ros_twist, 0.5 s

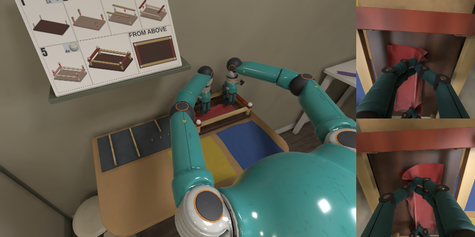R 628 -215 62, 0 -1 -100, -100 -5 0, 0, tips 0 -8 146, 12 4 148, -12 4 148. L 622 -54 58, 1 -1 -100, 100 5 1, 0, tips 0 5 147, 12 -5 148, -12 -6 147. Base. Camera -29 322 719, 68 -24 -69, -36 -93 -3

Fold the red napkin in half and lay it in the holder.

right_twist: {linear: {x: 0.005, y: -0.001, z: -0.021}, angular: {x: 0.00, y: 0.05, z: 0.00}}
right_gripper: {position: 0.000}
right_thumb: {thumb_x: 0.000, thumb_y: 0.000, thumb_z: 0.000}
right_index: {index_x: 0.000, index_y: 0.000, index_z: 0.000}
right_middle: {middle_x: 0.000, middle_y: 0.000, middle_z: 0.000}
left_twist: {linear: {x: 0.006, y: 0.001, z: -0.024}, angular: {x: 0.00, y: 0.04, z: 0.00}}
left_gripper: {position: 0.000}
left_thumb: {thumb_x: 0.000, thumb_y: 0.000, thumb_z: 0.000}
left_index: {index_x: 0.000, index_y: 0.000, index_z: 0.000}
left_middle: {middle_x: 0.000, middle_y: 0.000, middle_z: 0.000}
cmd_vel: {linear: {x: 0.000, y: 0.000}, angular: {z: 0.000}}
